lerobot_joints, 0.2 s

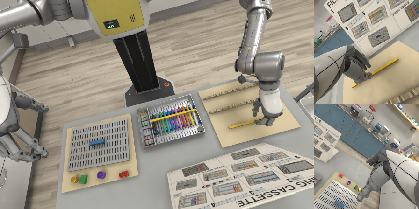R joints 92 64 -59 87 -103 84 -137, 680 -207 395, 0 0 -100, 100 0 0, 104, tips 9 -10 133, 25 112 135, 7 113 135, -11 113 131. L joints 40 74 -53 100 52 -49 46, 681 459 58, -1 -1 -100, -100 -1 1, 14, tips 16 -35 134, 25 -66 135, 7 -66 135, -11 -43 71. Torso joints 751. Base. Camera 882 85 721, -50 -2 -87, 21 97 -15
{"right_j1.pos": 92.1, "right_j2.pos": 64.1, "right_j3.pos": -58.6, "right_j4.pos": 87.4, "right_j5.pos": -102.6, "right_j6.pos": 84.5, "right_j7.pos": -136.5, "right_grip.pos": 100, "right_thumb_x.pos": 8.8, "right_thumb_y.pos": -10.0, "right_thumb_z.pos": 133.1, "right_index_x.pos": 24.9, "right_index_y.pos": 112.2, "right_index_z.pos": 134.9, "right_middle_x.pos": 6.5, "right_middle_y.pos": 112.7, "right_middle_z.pos": 135.3, "right_ring_x.pos": -11.4, "right_ring_y.pos": 113.1, "right_ring_z.pos": 131.3, "left_j1.pos": 39.8, "left_j2.pos": 73.9, "left_j3.pos": -52.9, "left_j4.pos": 100.0, "left_j5.pos": 52.2, "left_j6.pos": -48.6, "left_j7.pos": 46.4, "left_grip.pos": 14, "left_thumb_x.pos": 16.0, "left_thumb_y.pos": -35.1, "left_thumb_z.pos": 134.0, "left_index_x.pos": 25.3, "left_index_y.pos": -65.5, "left_index_z.pos": 135.1, "left_middle_x.pos": 6.8, "left_middle_y.pos": -65.8, "left_middle_z.pos": 135.5, "left_ring_x.pos": -10.6, "left_ring_y.pos": -43.3, "left_ring_z.pos": 71.3, "t1.pos": 751.1, "forward.pos": 0.0, "left.pos": 0.0, "turn_left.pos": 0.0}

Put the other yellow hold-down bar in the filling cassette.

{"right_j1.pos": 92.1, "right_j2.pos": 64.1, "right_j3.pos": -58.6, "right_j4.pos": 87.3, "right_j5.pos": -102.6, "right_j6.pos": 84.5, "right_j7.pos": -136.5, "right_grip.pos": 100, "right_thumb_x.pos": 8.8, "right_thumb_y.pos": -9.9, "right_thumb_z.pos": 133.1, "right_index_x.pos": 24.9, "right_index_y.pos": 112.2, "right_index_z.pos": 134.9, "right_middle_x.pos": 6.5, "right_middle_y.pos": 112.7, "right_middle_z.pos": 135.4, "right_ring_x.pos": -11.4, "right_ring_y.pos": 113.0, "right_ring_z.pos": 131.4, "left_j1.pos": 38.7, "left_j2.pos": 72.8, "left_j3.pos": -53.0, "left_j4.pos": 99.2, "left_j5.pos": 50.1, "left_j6.pos": -47.6, "left_j7.pos": 47.3, "left_grip.pos": 14, "left_thumb_x.pos": 15.8, "left_thumb_y.pos": -35.1, "left_thumb_z.pos": 134.0, "left_index_x.pos": 25.3, "left_index_y.pos": -65.6, "left_index_z.pos": 135.0, "left_middle_x.pos": 6.8, "left_middle_y.pos": -65.5, "left_middle_z.pos": 135.5, "left_ring_x.pos": -10.6, "left_ring_y.pos": -43.3, "left_ring_z.pos": 71.4, "t1.pos": 751.0, "forward.pos": 0.0, "left.pos": 0.0, "turn_left.pos": 0.0}
